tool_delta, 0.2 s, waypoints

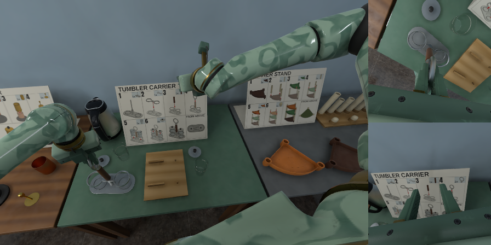R 13 322 479, -28 56 78, 94 0 33, 40. L -309 485 249, 0 100 1, 89 0 45, 7. Base. Camera 1464, 0 75 66, 100 0 0

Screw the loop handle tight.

R500500500 L498501502500500555493 B500500500
